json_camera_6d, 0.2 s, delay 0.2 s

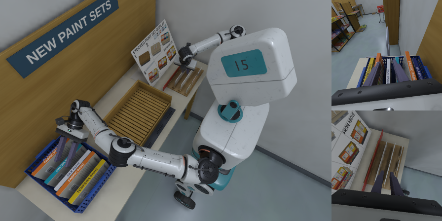R 132 -263 1221, 11 15 98, 92 36 -16, 22. L -458 226 811, -36 93 9, -91 -37 17, 45. Base. Camera 1057, 5 -52 -85
{"right": {"position": [0.132, -0.263, 1.221], "rotation": [0.372, -0.923, 0.097, 0.922, 0.355, -0.157], "gripper": 0.022}, "left": {"position": [-0.458, 0.226, 0.811], "rotation": [-0.187, 0.021, -0.982, -0.914, -0.370, 0.166], "gripper": 0.045}, "base": [0.000, 0.000, 0.000]}

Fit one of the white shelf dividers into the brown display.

{"right": {"position": [0.132, -0.263, 1.221], "rotation": [0.372, -0.923, 0.097, 0.922, 0.355, -0.156], "gripper": 0.022}, "left": {"position": [-0.458, 0.226, 0.810], "rotation": [-0.187, 0.021, -0.982, -0.914, -0.370, 0.166], "gripper": 0.045}, "base": [0.006, 0.000, -0.069]}
